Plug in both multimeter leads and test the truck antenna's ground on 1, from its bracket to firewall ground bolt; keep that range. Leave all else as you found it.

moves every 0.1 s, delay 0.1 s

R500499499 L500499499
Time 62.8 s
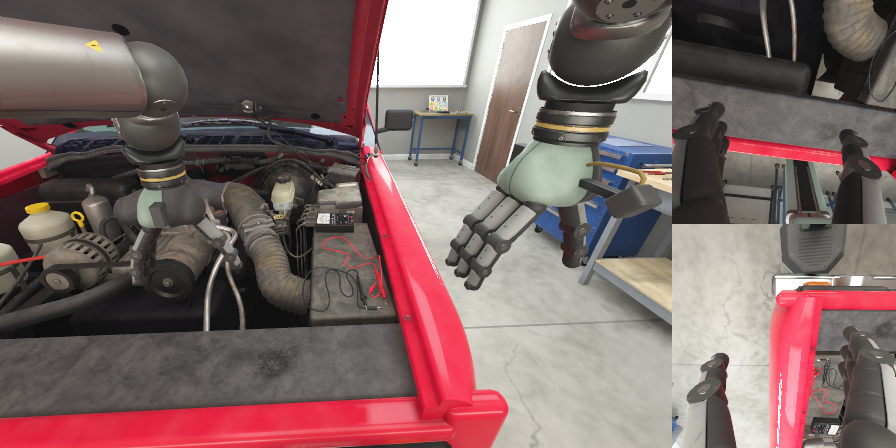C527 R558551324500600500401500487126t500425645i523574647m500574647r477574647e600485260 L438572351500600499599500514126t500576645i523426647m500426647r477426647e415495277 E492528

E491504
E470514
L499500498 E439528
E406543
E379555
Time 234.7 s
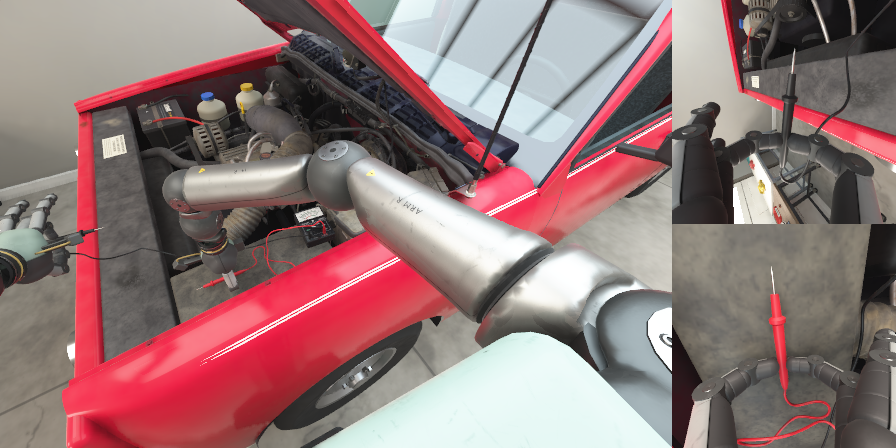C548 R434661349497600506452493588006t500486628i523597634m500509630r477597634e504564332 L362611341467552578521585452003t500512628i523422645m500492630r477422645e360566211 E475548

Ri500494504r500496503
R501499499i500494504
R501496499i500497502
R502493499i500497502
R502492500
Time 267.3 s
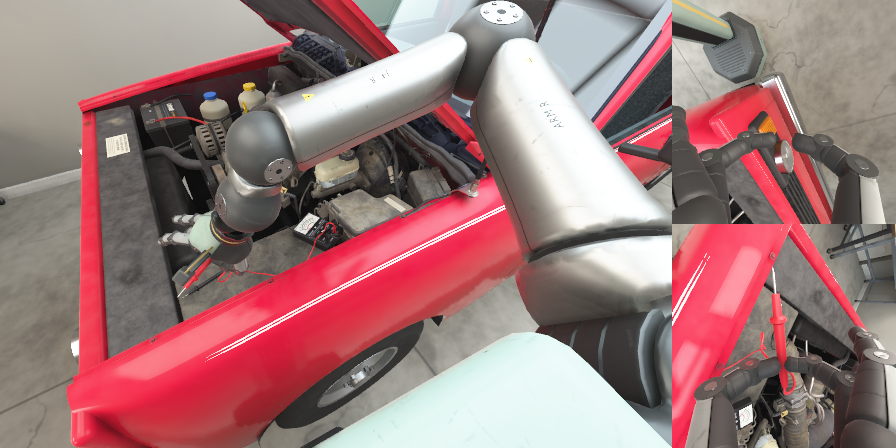C548 R443610328448583521424444533003t500487628i523578645m500508630r477588640e544529344 L343628245517598501402517495016t500517629i523398629m500484630r477398629e365539182 E475548

R491520510494506490500
R489524513493507488500
R487528515492508486500
R487531516491509485500
R487532517491510484500e451513485
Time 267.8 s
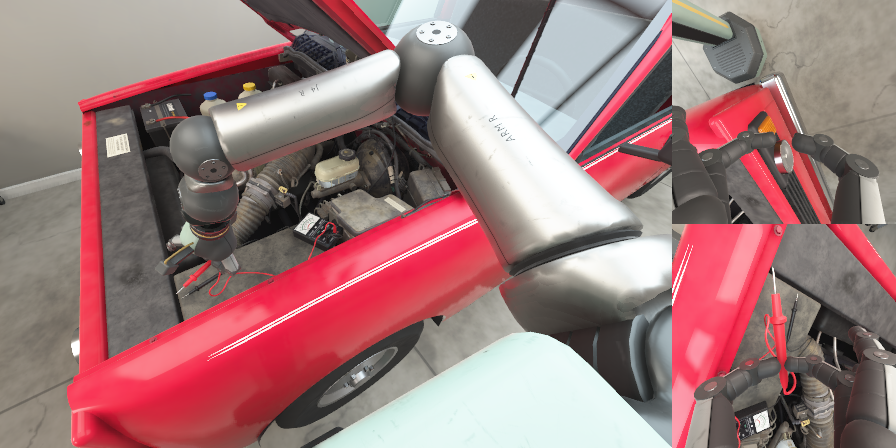C548 R437625336473595513419470550003t500487628i523578645m500508630r477588640e526534341 L343629245517598501402517495016t500517629i523398629m500484630r477398629e366539182 E475548

R487532516492509485500
R489530512493508487500
R493529508494506490500
R498527503497504494500
R503525499
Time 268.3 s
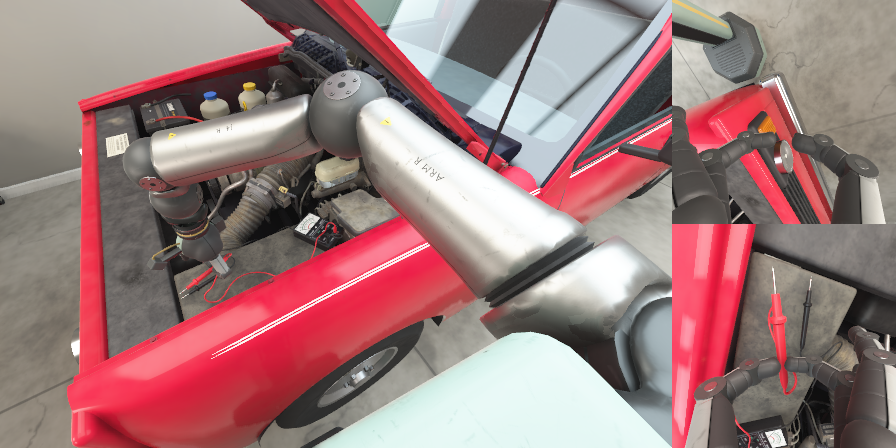C548 R432642341496600503422495563003t500487628i523578645m500508630r477588640e505544333 L344629245517598501402517495016t500517629i523398629m500484630r477398629e366539182 E475548

R505520497
R505516496500500501500
R503509497
R501502499
hold
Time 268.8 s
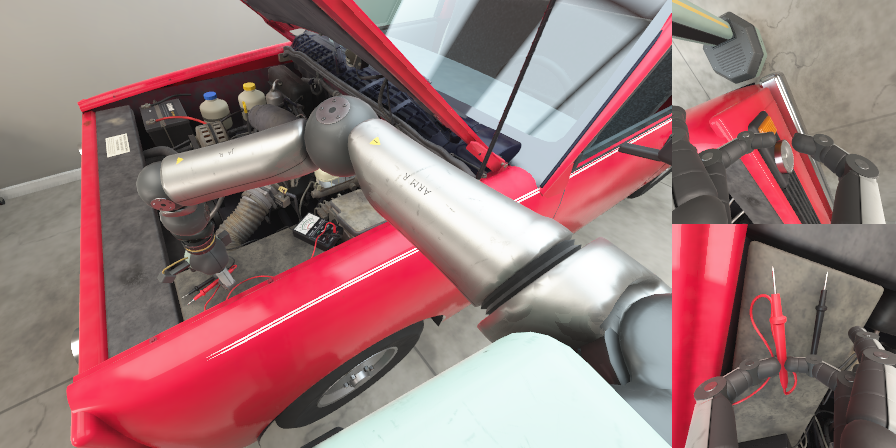C548 R433649340496600503422495563003t500487628i523578645m500508630r477589640e505549333 L343628245517598501402517495016t500517629i523398629m500484630r477398629e366539182 E475548

hold
R502502499
R502506500
R502510500
R502511499
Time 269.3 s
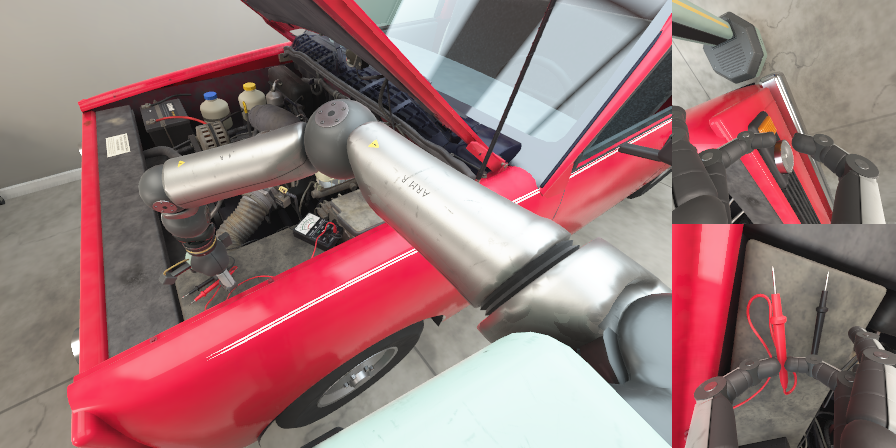C548 R433652340496600503422495563003t500487628i523578645m500508630r477589640e504551333 L344628245517598501402517495016t500517629i523398629m500484630r477398629e366539182 E475548

R501510499
R501509499e494504497
R501508499
R502506499
hold
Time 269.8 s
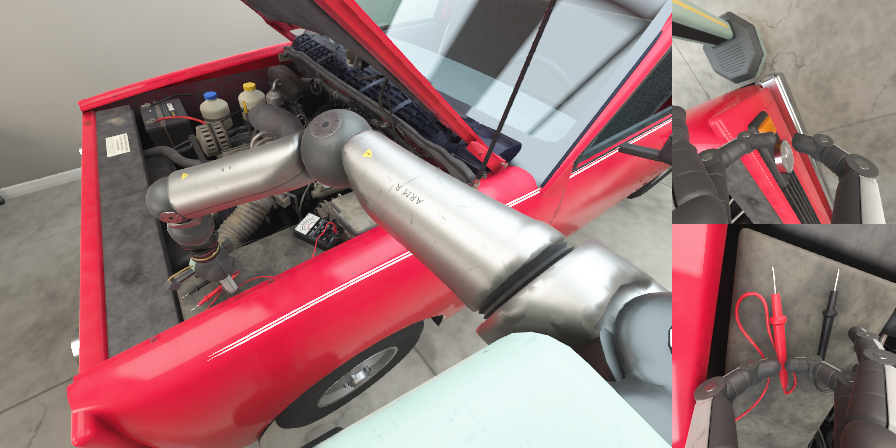C548 R433657340496600503422495563003t500487628i523578645m500508630r477588640e503553332 L344628245517598501402517495016t500517629i523398629m500484630r477398629e366539182 E475548

hold
hold
R501499499
R501501499
R501504499
R501505499
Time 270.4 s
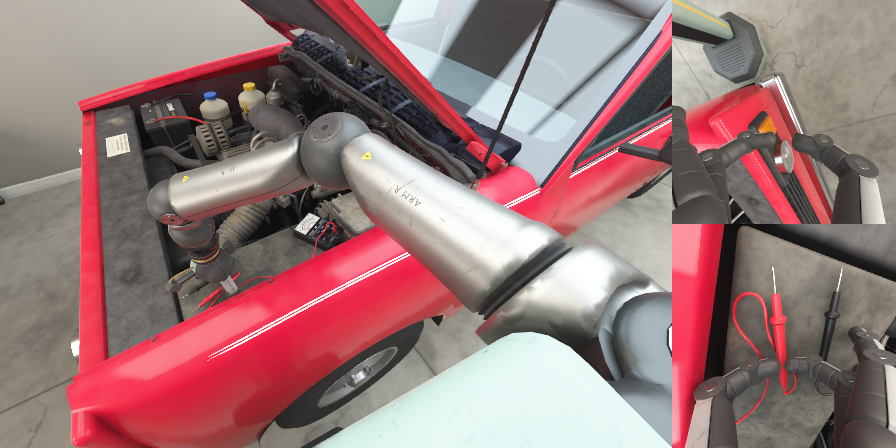C548 R432658340496600503422495563003t500487628i523578645m500508630r477588640e503554332 L344628245517598501402517495016t500517629i523398629m500484630r477398629e366539182 E475548

R502505499
R502505500t500506497m500490495r500501499
R502498500t500504498i500503499m500494497r500503498
Rt500503499i500507497r500505496
Ri500509495m500494497r500507495
